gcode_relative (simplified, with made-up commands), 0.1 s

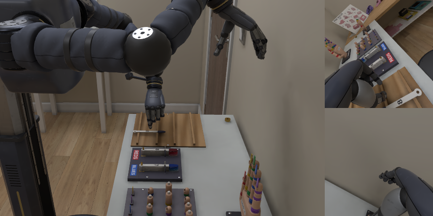R 608 -50 425, 0 0 -100, 100 0 0, 96, tips 15 -12 123, 21 106 124, 4 106 125, -13 107 122, -28 104 102. L 338 162 66, 1 -9 -100, -6 99 -9, 7, tips 15 -31 124, 16 -62 126, 6 -44 74, -10 -40 66, -22 -39 60. Camera 449 -951 699, -5 89 -45, 100 6 0

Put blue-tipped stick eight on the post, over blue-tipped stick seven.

T2 G91 G1 X-1.3 Y6.0 Z-7.8 A0.0 B0.0 C0.0 S7.0
